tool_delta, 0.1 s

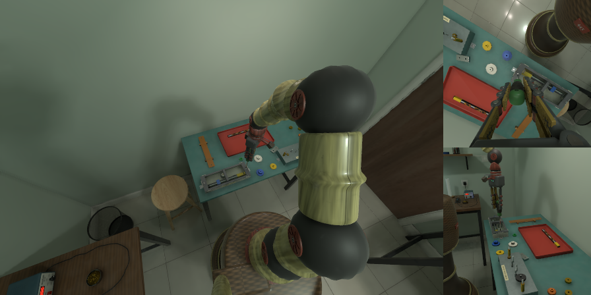R 161 776 469, 2 100 0, -59 1 -81, 31. Base. Camera 1745, 0 83 55, 100 0 0

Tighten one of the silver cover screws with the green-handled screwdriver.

R498495499501499438471 B500500500
